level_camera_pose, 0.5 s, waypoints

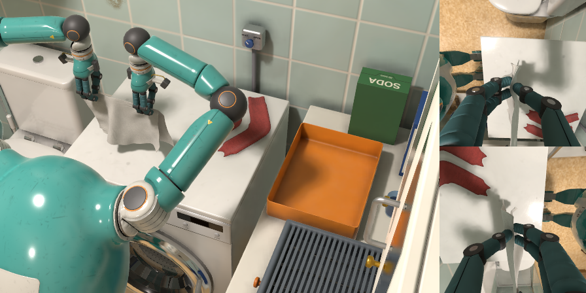R -239 1113 1217, 0 100 -1, -38 0 -92, 0, tips 0 -9 145, 12 6 146, -12 8 147. L -410 1114 1286, 0 100 0, 39 0 92, 0, tips 0 9 145, 12 -8 146, -12 -7 147. Base. Camera 2181, -2 72 69, 100 3 0
R440778554500600499462500408000t500500500i500500500m500500500 L397778571500600500539500592000t500500500i500500500m500500500 B500500500

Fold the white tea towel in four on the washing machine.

R429781532498600493463493408000t500529481i500478489m500475487 L386781549497600494538507592000t500469480i500524487m500525486
